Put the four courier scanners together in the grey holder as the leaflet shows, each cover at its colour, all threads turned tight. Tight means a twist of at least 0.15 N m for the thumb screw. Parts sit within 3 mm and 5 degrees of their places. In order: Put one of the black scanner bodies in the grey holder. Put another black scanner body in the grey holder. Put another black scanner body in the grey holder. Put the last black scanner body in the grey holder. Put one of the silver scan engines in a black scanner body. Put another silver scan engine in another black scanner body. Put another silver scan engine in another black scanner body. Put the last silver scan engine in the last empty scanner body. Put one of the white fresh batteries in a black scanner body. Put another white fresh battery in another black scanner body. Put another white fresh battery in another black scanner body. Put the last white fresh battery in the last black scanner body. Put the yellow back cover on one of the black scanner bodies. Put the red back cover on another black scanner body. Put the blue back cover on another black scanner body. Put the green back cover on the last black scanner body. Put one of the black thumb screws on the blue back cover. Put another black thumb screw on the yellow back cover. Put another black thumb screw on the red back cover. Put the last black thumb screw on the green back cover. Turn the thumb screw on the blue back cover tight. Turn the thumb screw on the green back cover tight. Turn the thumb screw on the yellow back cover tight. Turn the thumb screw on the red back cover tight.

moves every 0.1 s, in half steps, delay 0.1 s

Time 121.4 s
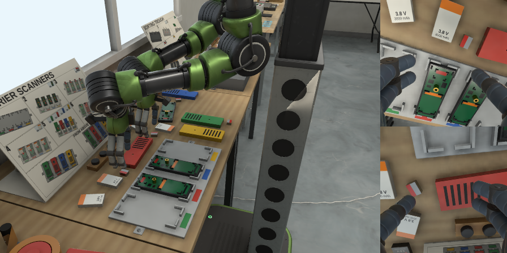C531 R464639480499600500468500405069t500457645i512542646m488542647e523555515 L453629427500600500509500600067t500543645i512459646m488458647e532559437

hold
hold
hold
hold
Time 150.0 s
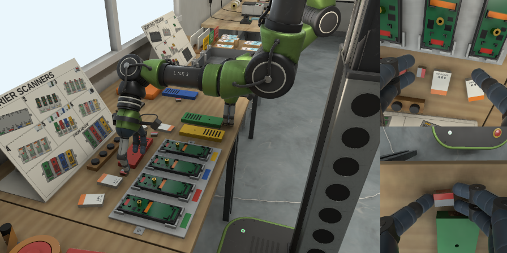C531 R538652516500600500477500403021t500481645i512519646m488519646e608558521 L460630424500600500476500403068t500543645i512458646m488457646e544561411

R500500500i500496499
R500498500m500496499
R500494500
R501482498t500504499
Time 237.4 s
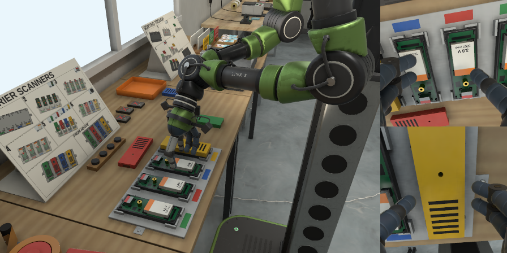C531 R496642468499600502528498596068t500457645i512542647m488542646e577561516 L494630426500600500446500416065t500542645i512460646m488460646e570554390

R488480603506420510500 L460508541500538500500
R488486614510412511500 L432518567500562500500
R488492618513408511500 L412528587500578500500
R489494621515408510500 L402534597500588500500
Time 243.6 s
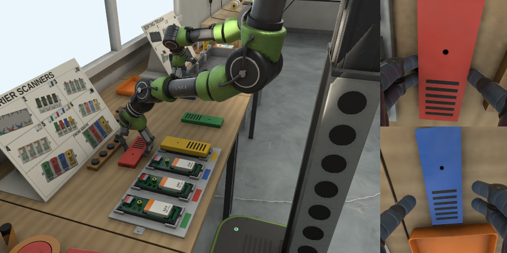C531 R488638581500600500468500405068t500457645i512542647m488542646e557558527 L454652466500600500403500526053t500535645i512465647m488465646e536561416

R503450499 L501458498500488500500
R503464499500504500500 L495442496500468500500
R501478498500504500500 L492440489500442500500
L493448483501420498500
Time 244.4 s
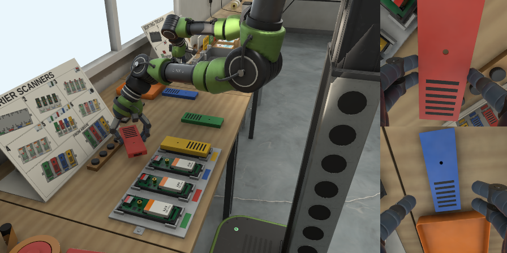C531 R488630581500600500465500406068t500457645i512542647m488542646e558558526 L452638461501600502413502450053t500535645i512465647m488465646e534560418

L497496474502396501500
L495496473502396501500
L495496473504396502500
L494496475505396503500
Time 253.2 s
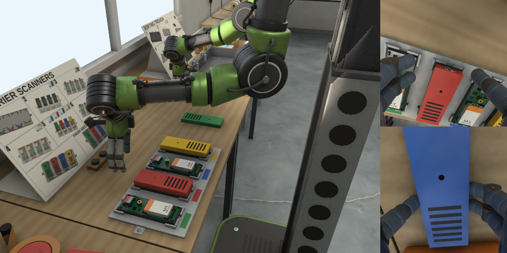C531 R488650581500600499469499405054t500465645i512535646m488535646e552557529 L453630425500600500508500600067t500543645i512458647m488458646e537561411

R461436443500546500500
R446442405499570502500
R445456378498588504500
R449474360496596505500
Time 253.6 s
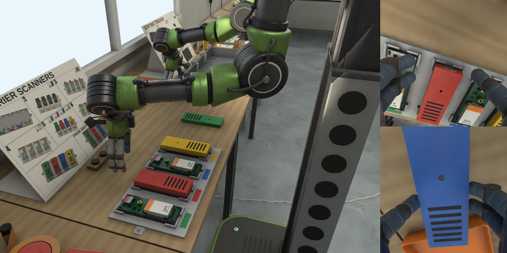C531 R480641570498600500442499419054t500465645i512535646m488535646e549556528 L453630425500600500508500600067t500543645i512458647m488458646e537561411

R454486356496598505500
R459494354496598505500
R466498353495596502500
R473498352495596502500
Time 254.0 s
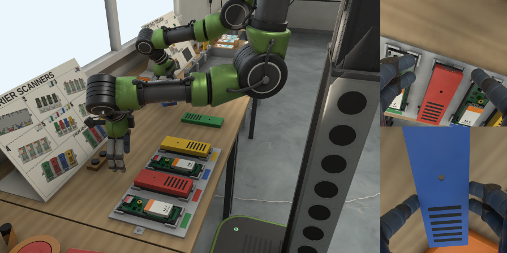C531 R471638540494600501403494474054t500465645i512535646m488535646e537552523 L453630425500600500508500600067t500543645i512458647m488458646e537561411

R479498353495596502500
R493498353495596502500
R505498351493594501500
R518498351494594499500
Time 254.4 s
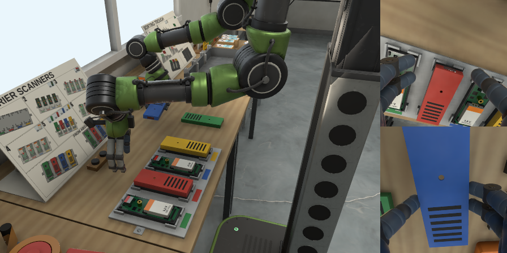C531 R468638514493600503406493533054t500465645i512535646m488535646e536552517 L453630425500600500508500600067t500543645i512458647m488458646e537561411

R524498352493594497500
R531500351493594497500
R536500351493594497500
R539500353494592499500
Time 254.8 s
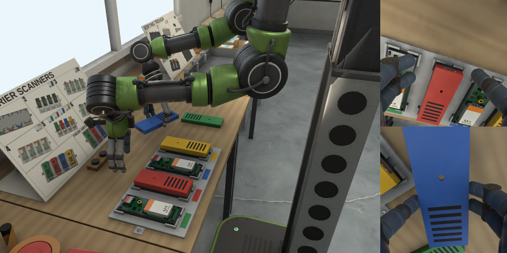C531 R471638490497600504434495575054t500465645i512535646m488535646e542554512 L453630425500600500508500600067t500543645i512458647m488458646e537561411

R541500353494592499500
R544504353492592498500
R545510355492592498500
R545516373492582498500
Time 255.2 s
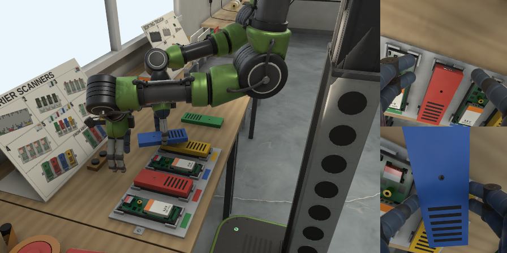C531 R478639463500600503485497599054t500465645i512535646m488535646e552557508 L453630425500600500508500600067t500543645i512458647m488458646e537561411

R544516395493570501500
R546512427495552502500
R544506454498536504500
R530502479498520504500
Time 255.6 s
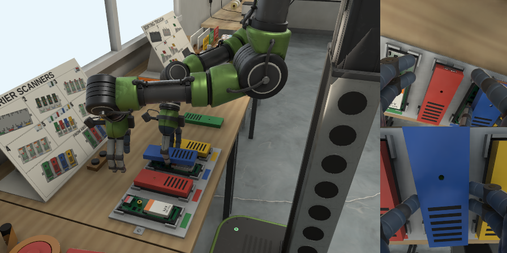C531 R486641445501600501526499597054t500465645i512535646m488535646e559559505 L453630425500600500508500600067t500543645i512458647m488458646e537561411

hold
hold
hold
R502500501
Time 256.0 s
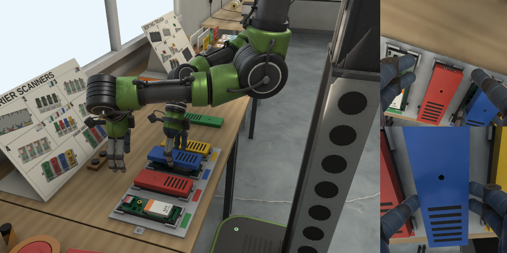C531 R488642444500600500532500595054t500465645i512535646m488535646e562559506 L453630425500600500508500600067t500543645i512458647m488458646e537561411

hold
R505500503
hold
hold
hold
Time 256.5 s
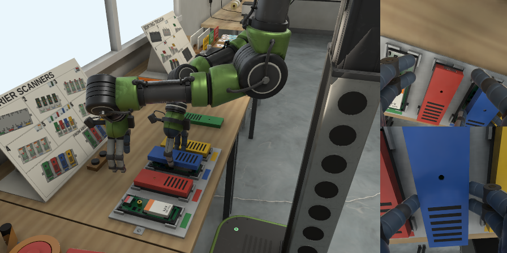C531 R489642444500600500532500595054t500465645i512535646m488535646e563559506 L453630425500600500508500600067t500543645i512458647m488458646e537561411

R502504501
R502510501
R502518501503500499500
R502520501
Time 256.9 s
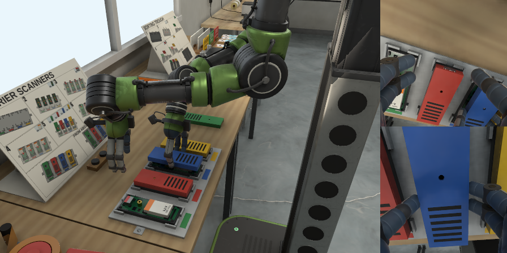C531 R488644444500600500532500595054t500465645i512535646m488535646e562559506 L453630425500600500508500600067t500543645i512458647m488458646e537561411

R502520501
R502514501
R502510501
hold
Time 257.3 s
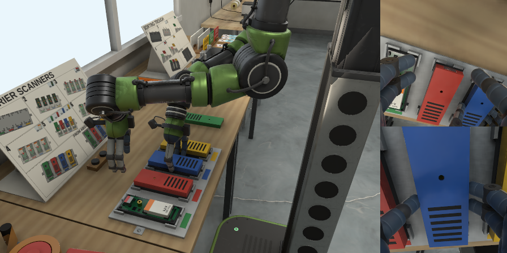C531 R488647444500600501532499595054t500465645i512535646m488535646e561559505 L453630425500600500508500600067t500543645i512458647m488458646e537561411

R502502501
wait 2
Rt500507499i500494500m500495500 Lt500499500i500501500m500501500
Rt500502500i500498500m500498500
Rt500499500i500501500m500501500
Rt500498500i500502500m500502500
Rt500497500i500503500m500503500
Rt500496500i500504500m500504500
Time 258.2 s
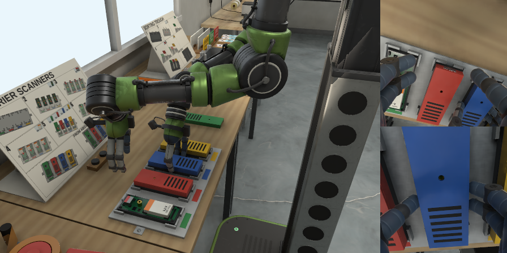C531 R488647444500600501532499595058t500462645i512537647m488537647e560559505 L453630425500600500508500600066t500542645i512459647m488459647e537561411

R502496501t500494500i500504500m500504500
R502492501t500496500i500503500m500503500
R502478501i500502500m500502500
R504462506
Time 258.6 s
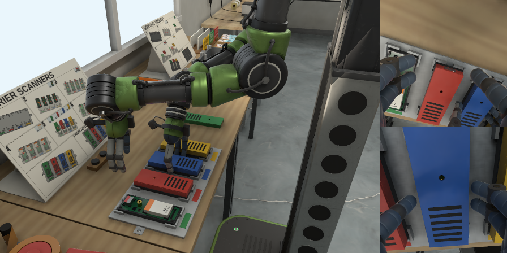C531 R488647444500600501532499595067t500458645i512541647m488541647e561559505 L453630425500600500508500600066t500542645i512459647m488459647e537561411

R505446531499506502500
R507438563500516500500
R511440603500526500500
R512448632500534500500 L506498505
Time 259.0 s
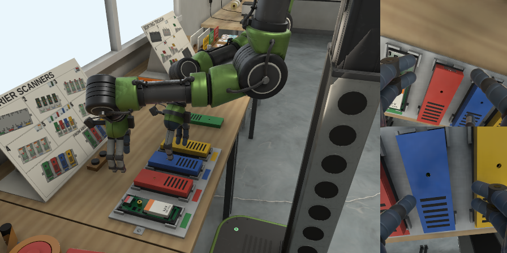C531 R489637451500600501537499593067t500457645i512542647m488542646e566560509 L453630425500600500508500600066t500542645i512459647m488459647e537561411

R515462649500540500500 L518500527500502500500
R515474654500540500500 L533502551500504500500
R517486654500540500500 L553506585500506500500
R515494654502540501500 L568510608500508500500
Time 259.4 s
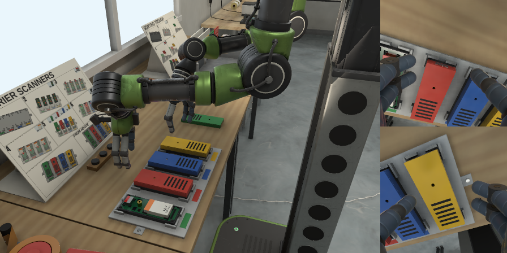C531 R492630481500600499561501580067t500457645i512542647m488542646e584561518 L458631433500600500510500599066t500542645i512459647m488459647e542561412

R515498654503540499500 L577512621500508500500
R515500654503540499500 L578516624500510500500
R515502654503540499500 L578518624502510501500
R515502654504542502500 L578522624502510501500
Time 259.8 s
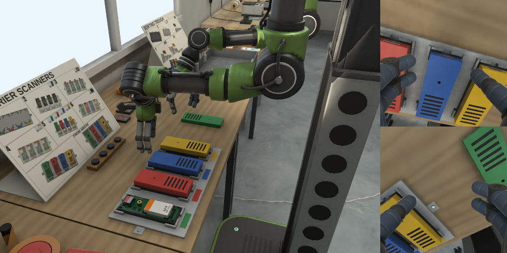C531 R494630509500600499579500562067t500457645i512542647m488542646e593560516 L472633455500600499516501599066t500542645i512459647m488459647e549561409

R513500653504540502500 L580522625503508499500
R515500654502540501500 L580522625503508499500
R515500654503540499500 L580522625503508499500
R515500649503540499500 L577522626503510499500
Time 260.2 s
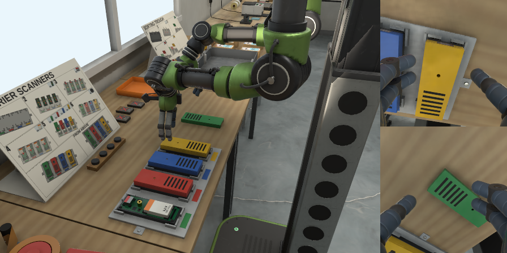C531 R497630533499600499590501543067t500457645i512542647m488542646e593560511 L484637475500600499521501598066t500542645i512459647m488459647e548561408

R512500632503536499500 L577520626503510499500
R512500610503528499500 L579520627503510499500
R508500575503520499500 L579516627503508499500
R506500543 L576514623503508499500
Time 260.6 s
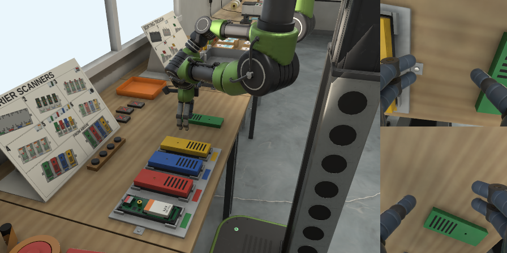C531 R499630556500600499597500523067t500457645i512542647m488542646e586560510 L499641498500600499527501596066t500542645i512459647m488459647e542561412

R502500519 L568508608503508499500
L557506589503506499500
L539502558502504501500
L522500533
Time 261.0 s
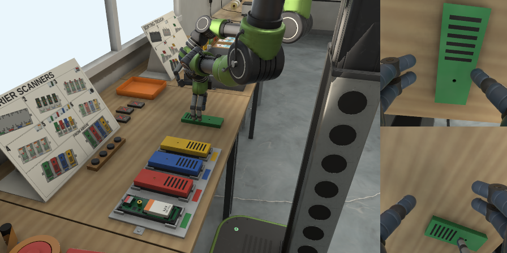C531 R499630560500600500598500520067t500457645i512542647m488542646e584561511 L511643518500600499531501595066t500542645i512459647m488459647e537560425

L509498513
hold
hold
hold
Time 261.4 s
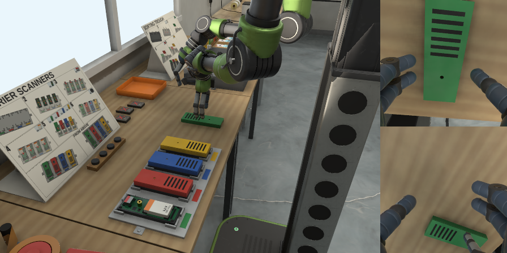C531 R499630559500600500598500520067t500457645i512542647m488542646e584561511 L512643519500600499531501595066t500542645i512459647m488459647e537560427

hold
hold
R500496496
hold
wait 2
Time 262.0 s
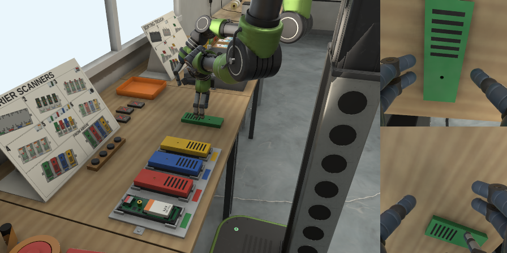C531 R499630559500600500598500520067t500457645i512542647m488542646e584561511 L512643519500600499531501595066t500542645i512459647m488459647e537560427

L501514498501502498500
L501530498
L501542498
L501544498
L501534498502500501500
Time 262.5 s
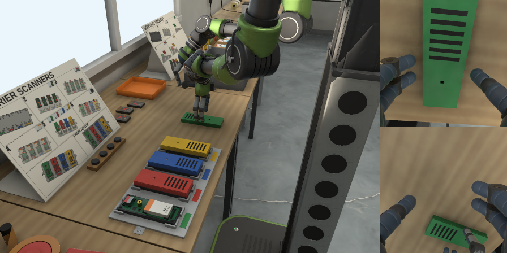C531 R499630559500600500598500520067t500457645i512542647m488542646e584561511 L512648519500600500532500595066t500542645i512459647m488459647e536559429

L501520498
hold
hold
hold
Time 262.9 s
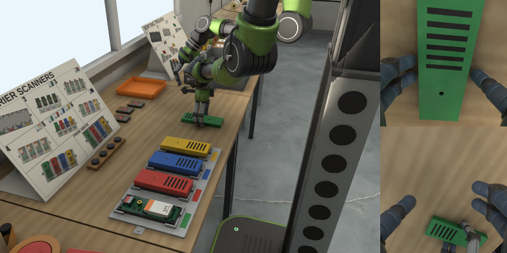C531 R499630559500600500598500520067t500457645i512542647m488542646e584561511 L512652519500600500532500595066t500542645i512459647m488459647e535559430

Lt500495500i500505500m500505500
hold
Lt500495500i500505500m500505500
Lt500499500i500501500m500501500
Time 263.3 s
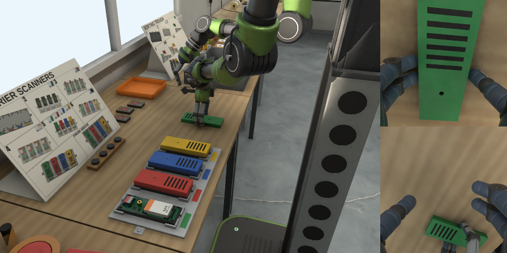C531 R499630559500600500598500520067t500457645i512542647m488542646e584561511 L512652519500600500532500595058t500538645i512462647m488463647e535559430

Lt500495500i500504500m500503500
Lt500492499i500506499m500506499
Lt500491498i500507499m500507499
Lm500507499
L501498498t500491499i500508499m500509499
L501496498
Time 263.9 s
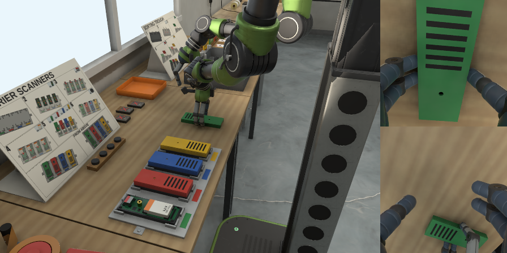C531 R499630559500600500598500520067t500457645i512542647m488542646e584561511 L512652519500600500532500595054t500535645i512464646m488464646e535559430

L501488498
L501476498
L497458483502512501500
L489438459503532504500
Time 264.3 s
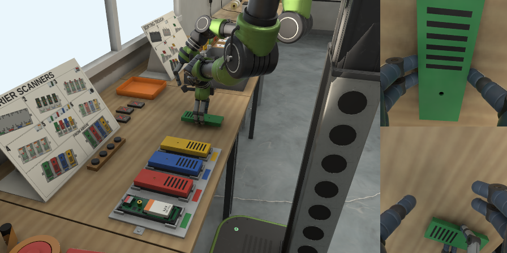C531 R499630559500600500598500520067t500457645i512542647m488542646e584561511 L512649519500600501534499594053t500535645i512464646m488465646e536559428

L480436426501558507500
L471444398500578509500
L466462377499590511500
L465478370498594513500
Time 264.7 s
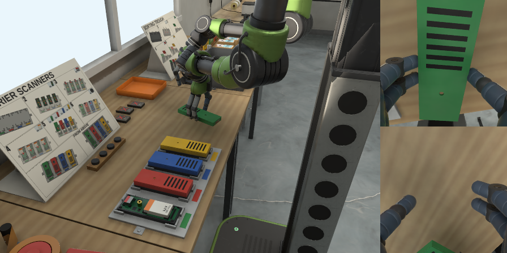C531 R499630559500600500598500520067t500457645i512542647m488542646e584561511 L508639506496600502565501576053t500535645i512465646m488465646e538561419

L464488367498594514500
L465494368495594515500
L464496367494594517500
L464498367492594516500
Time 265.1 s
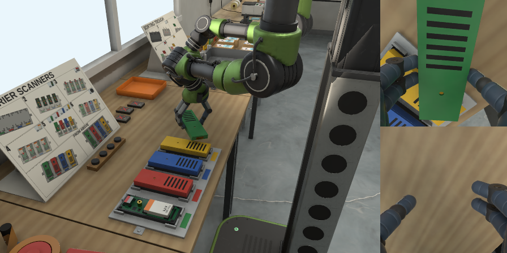C531 R499630559500600500598500520067t500457645i512542647m488542646e584561511 L500637482489599507596509527053t500535645i512465646m488465646e543561410

L464502366491592518500
L464504366490592517500
L464504367489592515500
L463502369485592513500
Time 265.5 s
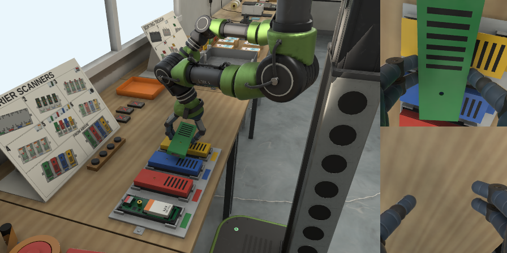C531 R499630559500600500598500520067t500457645i512542647m488542646e584561511 L492637455483598512591520463053t500535645i512465646m488465646e553560404

L460500370482590509500
L460498370480590506500
L459496372479592503500
L459498372478592500500
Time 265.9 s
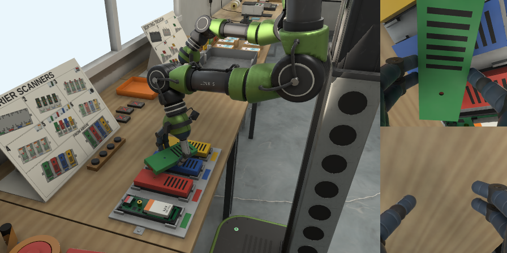C531 R499630559500600500598500520067t500457645i512542647m488542646e584561511 L485637435485598513561519423053t500535645i512465646m488465646e557559404

L458504374476592500500
L458510374477592498500
L461518382478588496500
L468522396480578495500
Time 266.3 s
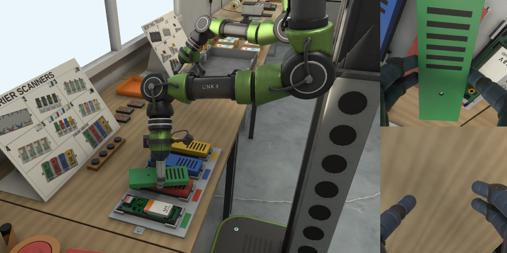C531 R499630559500600500598500520067t500457645i512542647m488542646e584561511 L478638413493599508508508401053t500535645i512465646m488465646e561559407

L476522420483562494500
L484518446488546492500
L490510469494528495500
L496504485496514498500
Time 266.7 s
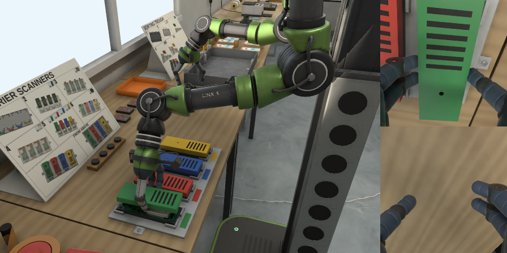C531 R499630559500600500598500520067t500457645i512542647m488542646e584561511 L473642399500600501471501404053t500535645i512465646m488465646e560559411

hold
hold
hold
L501504503499500502500
L502510505
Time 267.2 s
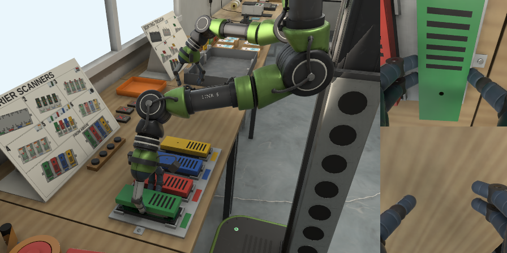C531 R499630559500600500598500520067t500457645i512542647m488542646e584561511 L473642398500600500468500405053t500535645i512465646m488465646e561559411

L503518504497502501500
L502522501
L500520500
L500516500
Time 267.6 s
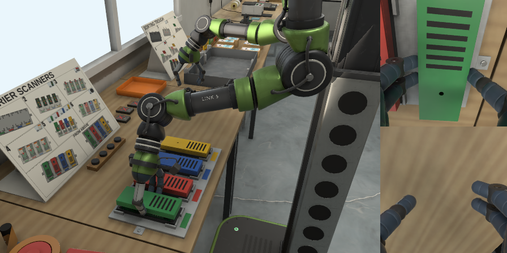C531 R499630559500600500598500520067t500457645i512542647m488542646e584561511 L473645399499600499468499405053t500535645i512465646m488465646e560559410

L502510501
L503506499
hold
hold
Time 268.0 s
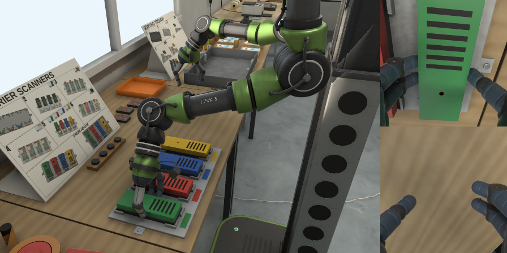C531 R499630559500600500598500520067t500457645i512542647m488542646e584561511 L473647399499600498468498405053t500535645i512465646m488465646e559560410

Lt500493499i500505500m500506500
Lt500498500i500502500m500502500
Lt500501500i500499500m500499500
Lt500502500i500498500m500498500
Lt500503500i500497500m500497500
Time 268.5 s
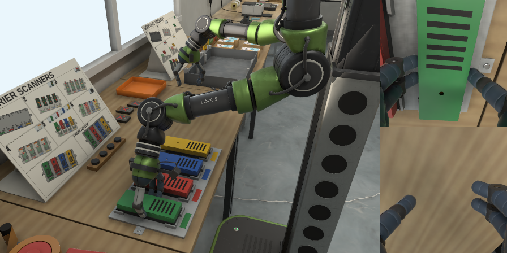C531 R499630559500600500598500520067t500457645i512542647m488542646e584561511 L473647399499600499468499405056t500537646i512463647m488464647e559560410

Lt500504500i500496500m500496500
L502498501t500506500i500496500m500495500
L502494501t500504500
L502478501i500498500m500498500
L503464499
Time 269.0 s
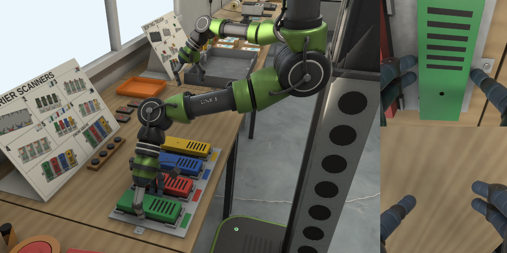C531 R499630559500600500598500520067t500457645i512542647m488542646e584561511 L473647399499600499468498405066t500542646i512459647m488459647e559560410

L503464499
L501472498
L501482498
L501488498
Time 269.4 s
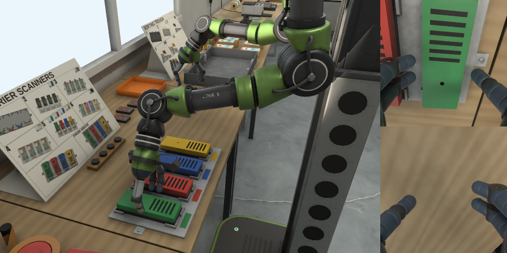C531 R499630559500600500598500520067t500457645i512542647m488542646e584561511 L473641399499600499468498405067t500543646i512458647m488458647e561559410

hold
hold
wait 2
Lt500505501i500495501m500495501
Lt500516502i500485502m500485502
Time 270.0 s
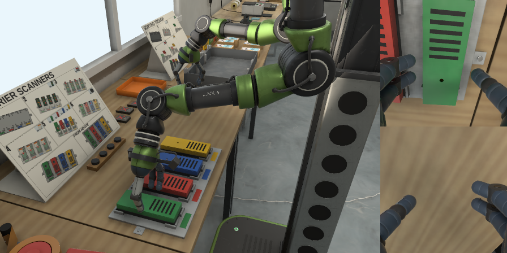C531 R499630559500600500598500520067t500457645i512542647m488542646e584561511 L473640399499600499468498405067t500543646i512458647m488458647e561559410

Lt500522502i500479502m500475501
Lt500526499i500474499m500475499
Li500481498m500482498
hold
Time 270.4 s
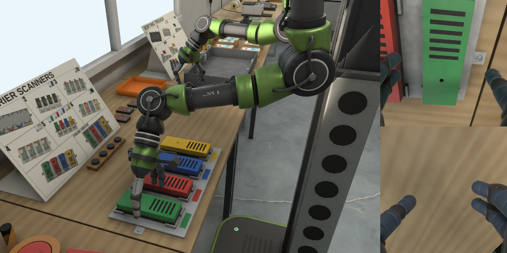C531 R499630559500600500598500520067t500457645i512542647m488542646e584561511 L473640399499600499468498405120t500569647i512432648m488432648e561559410

Lt500503499
hold
L501498503t500496500i500504500m500504500
L494496513500506500500t500488500i500512500m500512500
L482494524502514501500
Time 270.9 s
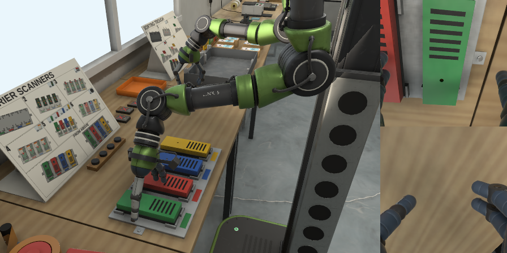C531 R499630559500600500598500520067t500457645i512542647m488542646e584561511 L473640399499600499468498405126t500574646i512427647m488427647e561559410

L469492541502522501500t500490499i500510499m500510499
L459494554500528500500t500490499i500510499m500510499
L455496563500530500500t500489500i500511500m500511500
L452498563501532498500t500488500i500512500m500512500
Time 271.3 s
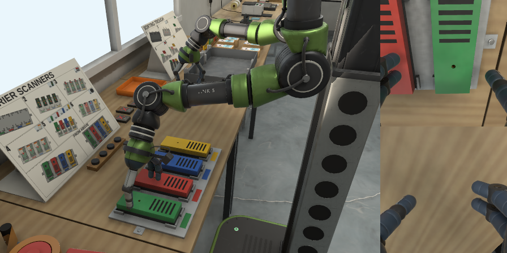C531 R499630559500600500598500520067t500457645i512542647m488542646e584561511 L467639407499600499454498411096t500557645i512444647m488444647e556560409

L453498562503532499500t500488498i500512498m500512498
L453498562502532501500t500488494i500512494m500512494
L455500563502532501500t500487487i500513487m500513487
L455498563500534500500t500488486i500512486m500512486
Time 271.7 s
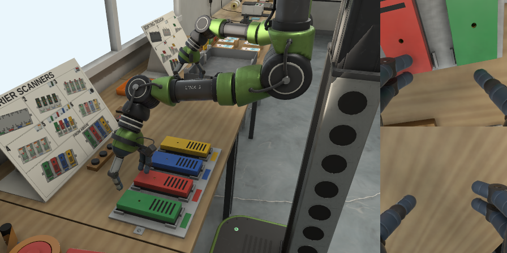C531 R499630559500600500598500520067t500457645i512542647m488542646e584561511 L459639417500600499439499420069t500544643i512458644m488457644e550561409

L455498563500534500500t500489490i500510490m500511490
L453498562502532501500t500489496i500510496m500510496
L452498563502532501500t500500499i500499500m500499500
L452498563502532501500t500497500i500503500m500503500
